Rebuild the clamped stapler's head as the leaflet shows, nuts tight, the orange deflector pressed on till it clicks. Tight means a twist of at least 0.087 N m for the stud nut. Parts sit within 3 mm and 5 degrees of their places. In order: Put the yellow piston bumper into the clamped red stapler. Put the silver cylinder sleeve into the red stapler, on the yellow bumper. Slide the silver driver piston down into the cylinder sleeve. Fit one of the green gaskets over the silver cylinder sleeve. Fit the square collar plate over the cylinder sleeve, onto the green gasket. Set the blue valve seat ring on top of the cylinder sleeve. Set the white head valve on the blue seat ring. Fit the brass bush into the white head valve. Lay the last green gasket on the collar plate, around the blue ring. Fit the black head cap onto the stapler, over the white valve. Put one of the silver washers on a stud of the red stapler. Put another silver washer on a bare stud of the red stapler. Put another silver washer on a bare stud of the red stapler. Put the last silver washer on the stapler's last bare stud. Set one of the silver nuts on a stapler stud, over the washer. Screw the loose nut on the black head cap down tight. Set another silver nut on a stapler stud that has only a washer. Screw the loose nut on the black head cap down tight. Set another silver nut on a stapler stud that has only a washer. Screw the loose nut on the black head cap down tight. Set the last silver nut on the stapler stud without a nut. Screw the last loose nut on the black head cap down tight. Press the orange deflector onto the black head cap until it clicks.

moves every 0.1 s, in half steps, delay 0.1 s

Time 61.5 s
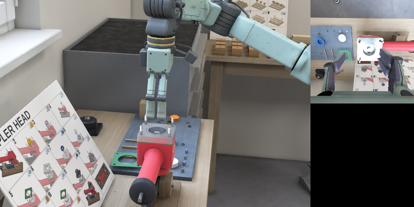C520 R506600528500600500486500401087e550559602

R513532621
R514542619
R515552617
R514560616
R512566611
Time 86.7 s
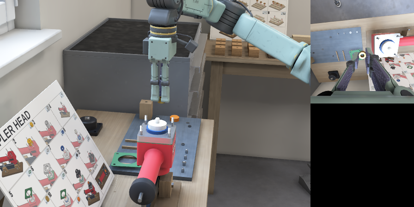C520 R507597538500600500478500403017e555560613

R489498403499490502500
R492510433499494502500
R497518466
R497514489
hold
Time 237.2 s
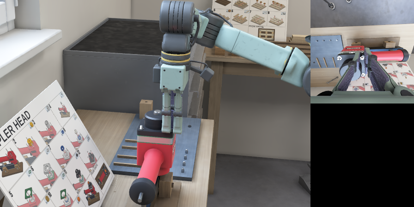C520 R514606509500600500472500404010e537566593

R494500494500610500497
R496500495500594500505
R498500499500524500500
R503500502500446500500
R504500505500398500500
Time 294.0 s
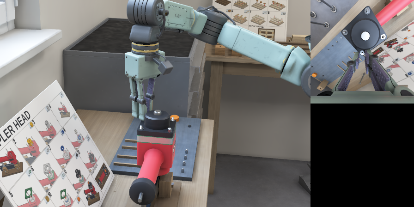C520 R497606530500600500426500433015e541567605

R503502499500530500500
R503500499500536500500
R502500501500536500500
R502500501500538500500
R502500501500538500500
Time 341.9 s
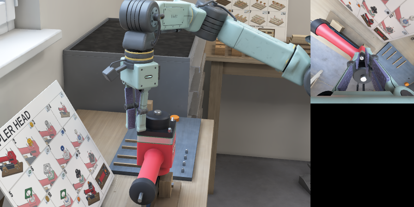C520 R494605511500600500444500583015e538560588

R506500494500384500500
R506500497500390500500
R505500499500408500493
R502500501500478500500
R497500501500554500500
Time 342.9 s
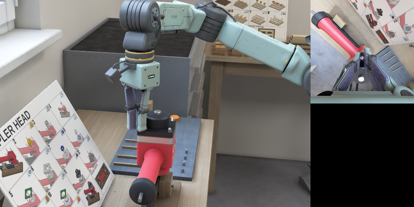C520 R494606511501600500444501583010e538561588

R502500497502444501500
R506500494500400500500
R506500497500384500500
R506500497500386500500
R506500497500400500500
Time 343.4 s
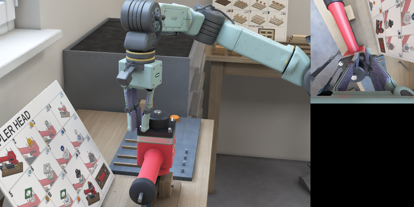C520 R495605510500600500407500536015e537563588

R505500499500438500500
R502500501500476500500
hold
hold
R497500501500542500493
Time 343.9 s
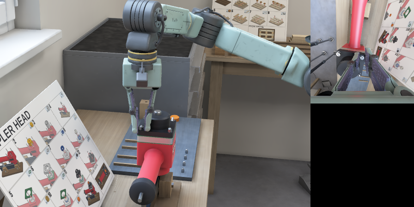C520 R495605510500600500400500499015e536565588

R495500501500584500500
R492498502500608500500
R494500503500612500500
R493498505500614500500e506484501
R495498504500596500504e505488503
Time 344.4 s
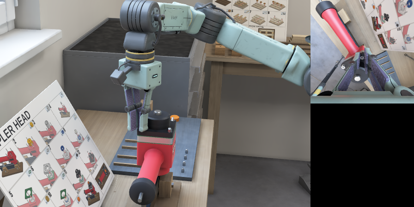C520 R494606511501600500429501570011e537562588

R497498501501522503500
R502500497501444503500
R506502494500400500500
R506500497500388500500
R506500497500388500500
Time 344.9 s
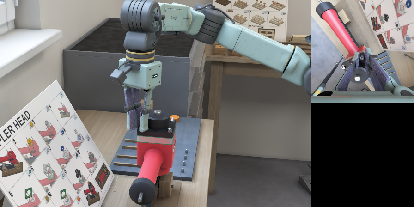C520 R494605510500600500416500555015e537562588

R507500500500406500493
R501500498500480500500
R495500501500556500500
R494500503500600500500
R494500503500612500500
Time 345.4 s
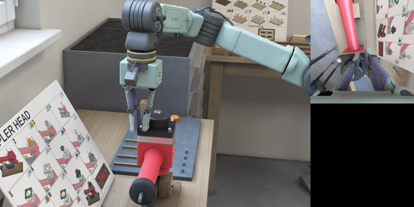C520 R495605510500600500407500536011e536564588

R494500506500614500497
R494500506500602500497
R497500505500564500500
hold
R499500502502504501500
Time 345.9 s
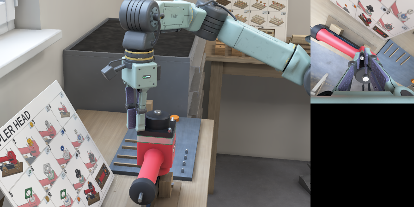C520 R494605511500600499460501592011e538560589

hold
R500500500500492500510
R501500498500456500504
R504500498500414500500
R506500494500390500500
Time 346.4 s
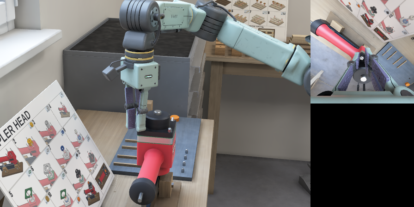C520 R494605511500600500443500582015e538560589

R507500495500384500500
R506502497500392500500
R505502499502410501500
R503500499500444500500
hold
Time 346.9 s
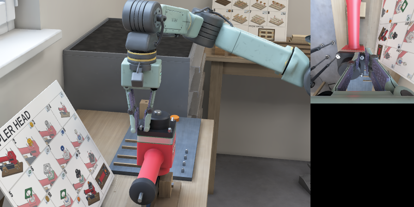C520 R495606510500600500400500505015e536565588

hold
hold
R500500500500516500486
R500500500500530500500
R499500502500538500500
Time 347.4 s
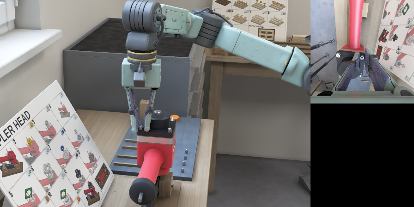C520 R495606510500600500400500508012e536565588

R499500502500538500500
R497500501500538500500
R497500501500538500500
R497500501500530500500
R499500502502518501500
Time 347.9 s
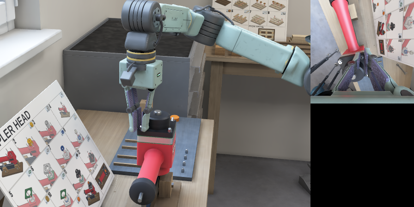C520 R495606511500600500408500540011e537564588

R500500500502514501500
R500500500500512500500
R500500500500512500500
R499500502500514500500
R499500502500522500500
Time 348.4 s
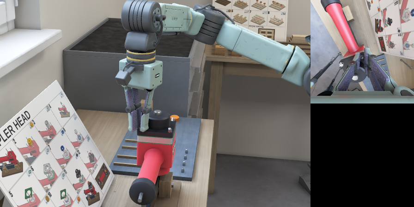C520 R495606511500600500414500551010e537563588

R497500501500532500500
R497500501500536500500
R497500501500538500500
R497500501500538500500
R497500501500536500500
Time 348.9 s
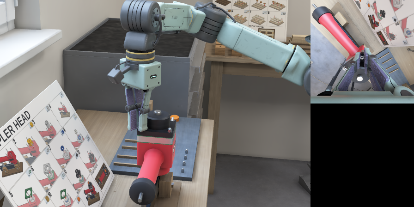C520 R494606511501600500433500574009e538561588

R497500501500528500500
R500500500500494500500
hold
hold
hold
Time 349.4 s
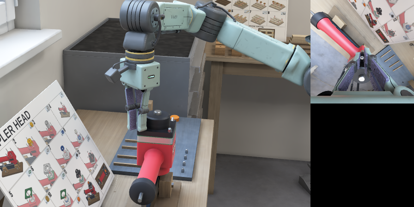C520 R494606511501600500438500579009e538561588

R500500500500498500500
R500500500500500500500
R499500502500508500500
R499500502501516503500
R499500502501522503500
R499500502500522500500
R497500501501518498500
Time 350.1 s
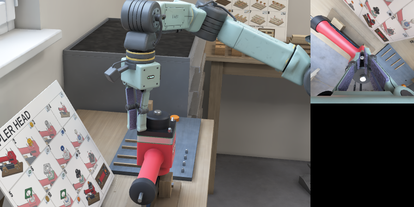C520 R494606511499600500446500584009e538560589

R499500502500514500500
hold
hold
hold
R499500502500502500510
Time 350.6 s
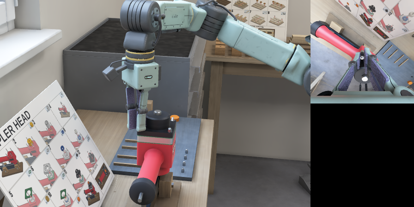C520 R494606511500600500453500588009e538560589

R499500502500502500506
hold
hold
hold
hold
R501488498
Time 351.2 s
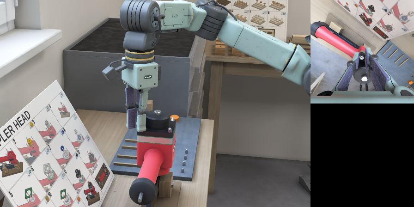C520 R494606512500600500454500589016e538560589

R501474498
R500456500
R499442502
R500420512500498500500
R503408527
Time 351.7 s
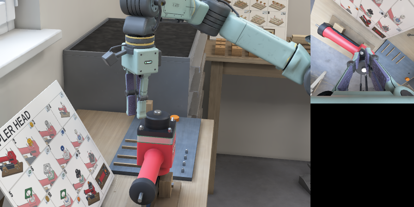C520 R494596512500600500454500589016e540556587

R507418555502498501500
R509440584502496501504
R511474605500496500500
R512498620501494498500
R513520625501492498500
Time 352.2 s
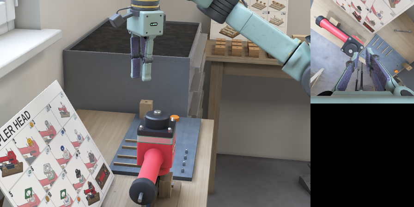C520 R496580531499600500451500587020e546549597

R514534624501492498500
R513544621501492498500
R514548616501490498500
R512554615501490498500
R512558611501490498500
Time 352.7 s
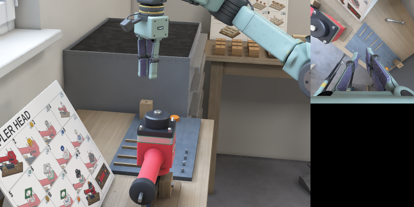C520 R500590562499600500444500583020e558555623

R511560608501490498500
R512564611500490500500
R511566608500490500500e562534561
R512568606501490498500e565522551
R512568604501490498500e559528546
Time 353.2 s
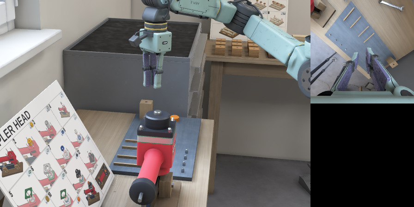C520 R503606591500600500437500578020e572566642

R511572601500492500500
R511576601500492500500
R510578598502494501500
R510580594502494501500
R510582591
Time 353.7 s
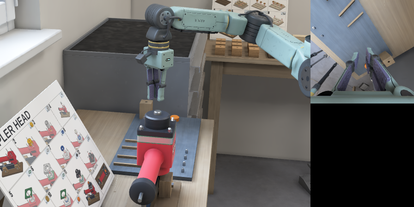C520 R506626617500600500432500573020e587577652

R509578577500496500500
R507570560
R504554537
R502534517
R500516507
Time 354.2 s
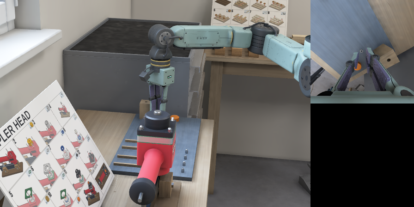C520 R508643633500600499430501571020e595587657

R501506503
hold
hold
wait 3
R503506499500494500500
R505512499500486500500
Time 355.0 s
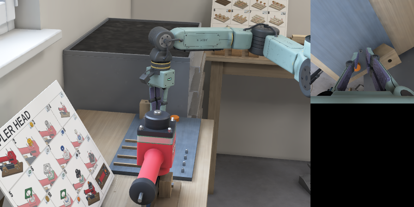C520 R508645633500600500430500571020e596588657

R505518499500482500500
R505520499500480500500
R503522499
R502520501500494500500
R500514500
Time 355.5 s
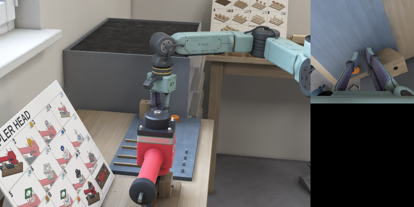C520 R510650633500600500421500561020e597590657

hold
hold
R500500500500500500481
hold
hold
hold
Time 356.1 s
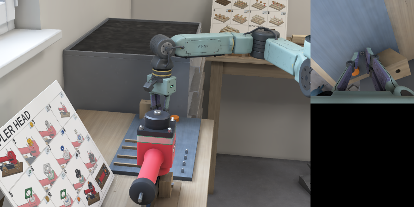C520 R510651633500600500421500561016e597591657

hold
hold
hold
hold
hold
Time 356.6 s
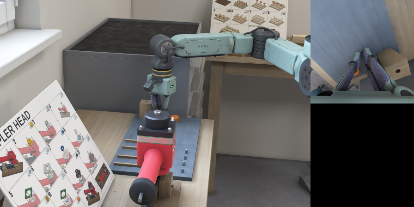C520 R510651633500600500421500561009e597591657

hold
R500488500
R500472496
R501446482500502500500
R502426464501504498500
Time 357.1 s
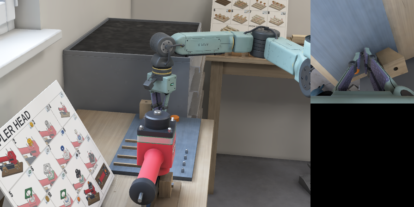C520 R510648633500600500421500561009e597590657

R504416438501508498500
R506418413500510500500
R506422397500514500500
R508428391498518499500
R507438393498520499500
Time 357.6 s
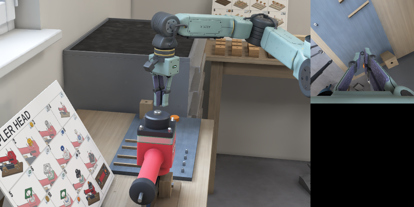C520 R511628615500600501426499567009e591578654

R508442391498522499500
R508444387498524499500
R508450387498526499500
R509452385498526499500
R508454387498524499500
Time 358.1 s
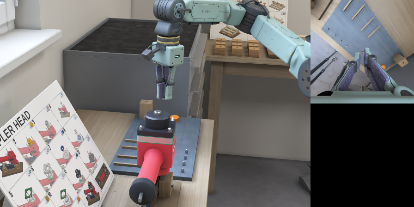C520 R512613586500600500441500581009e579565645

R506456386500524500500
R507458379500524500500e441464434
R508464378500522500500e429490431
R508468378497518501500e432492426
R507474379497514501500e437490422
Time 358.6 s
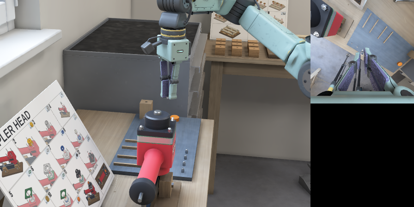C520 R514602555500600501460499591009e563556629

R508480382499512502500e436502419
R507496400500508500500e447508428
R505512424
R502524460
R502526485497500501500
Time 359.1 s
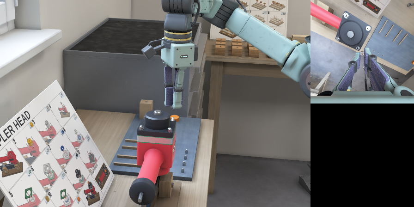C520 R516599528501600501468499595009e549555610

R500518500
hold
hold
hold
hold
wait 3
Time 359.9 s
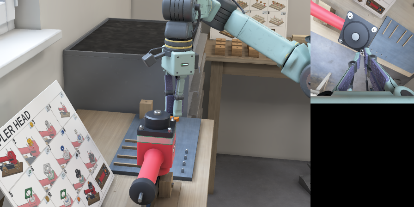C520 R516602526500600500468500595009e548557610

R500502500
R500504500
R500506500
R499508502
R499508502
R500508500
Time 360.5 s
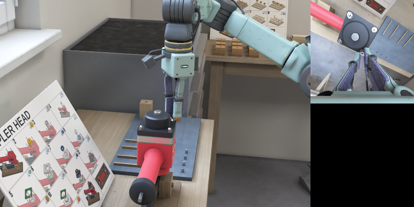C520 R516604527500600500468500595009e548557610

R500508500
R500506500
R500504500
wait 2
R500504500500522500500
R501504498500546500500e497502498
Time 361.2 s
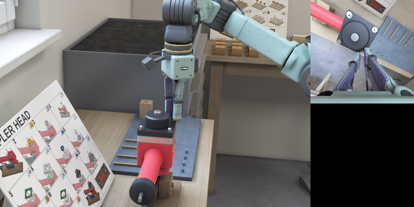C520 R516604526500600500468500595009e547558610

R499504497500560500500e493510496
R499504497501562498500
R499504497501554498500
R498504499502532501510
R501504503500482500506
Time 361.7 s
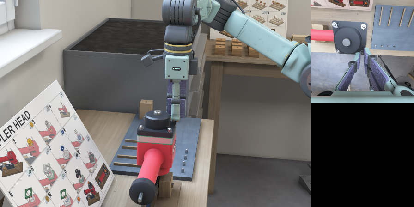C520 R516604526500600500514500599009e548556609

R501504505500432500500
R501502505500402500500
R500500504500396500500e480544502
R497502505500394500500
R497502505500412500493
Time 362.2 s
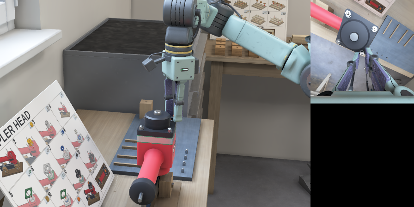C520 R516605527500600500460500592015e545563610

R502502501500480500500
R502500497500556500500
R503500495500602500497
R502500492500614500500
R501500494501612498500
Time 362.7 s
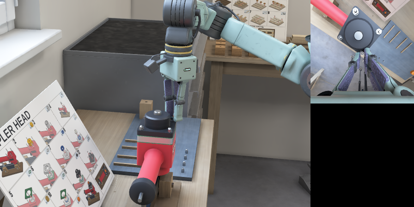C520 R516605527500600500463500593010e545563610

R499498495501592498505e507480492
R500500500500520500500
R500500504499444502500e486534504
R500500507500400500500
R499500506500388500500
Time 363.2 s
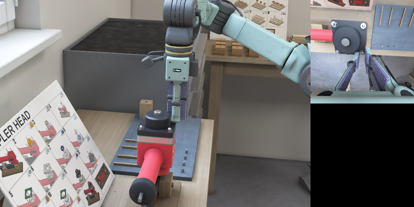C520 R516605526500600500502500600015e546561610

R496500507502386501500
R497500505502408501494e501502503
R500500500500478500500
R502500497500554500500
R503500495500600500500
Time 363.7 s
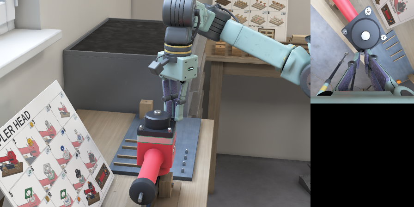C520 R516605527500600500434500575011e545564610

R502500492500612500497
R500498493500614500500e507478495
R499498495500594500505e500494496
R498498499500522500500
R500498504500444500500
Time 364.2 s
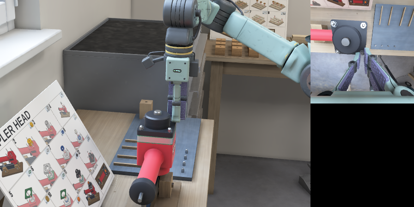C520 R516606526500600500518500598010e547558609

R500500507500398500500
R499502506500386500500
R497502505500388500500
R497500505500406500493e498510503
R499500502500476500500
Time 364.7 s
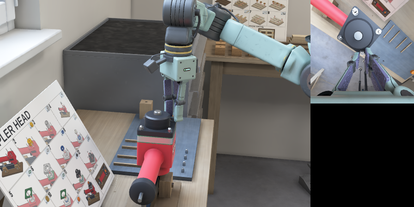C520 R516605527500600500446500584015e544566610

R504500498500556500500e518458501
R504500493500602500500
R502500492500612500500e515462495
R500498493500610500497e501490494
R499498495500596500505
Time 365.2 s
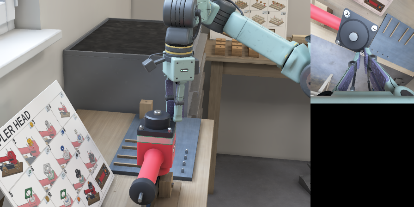C520 R516606526500600500482500598010e547558610

R498498499500522500500
R500498504500446500500
R499500506500400500500e483544506
R498502508500386500500
R499500506500386500500
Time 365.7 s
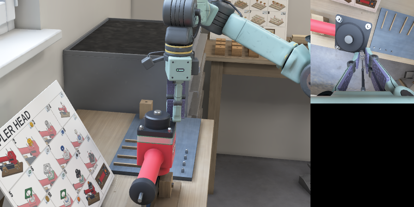C520 R516605526500600500483500599015e546561610

R497500505500406500494e499506502
R500500500500478500500
R502500497500556500500e518460501
R503500495500602500500
R502500492500612500497e511472497
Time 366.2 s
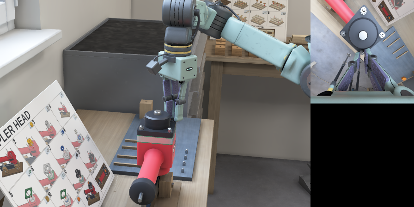C520 R516605527501600500445500584010e546562610

R500500493500610500497e501490494
R500500493500594500505
R498498499500524500500
R500498504500444500500
R500500507500400500500
